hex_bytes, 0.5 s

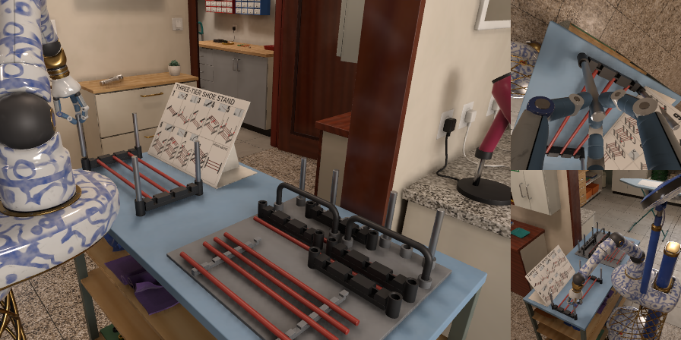R -584 378 1270, 16 98 15, 72 -22 66, 10, tips 0 -14 144, 10 6 144, -11 6 144. Base. Camera 1366, 1 40 92, 100 -2 0

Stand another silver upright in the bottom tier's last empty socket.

7FA7D989D800800800EDC800800800800800800800800800800800800
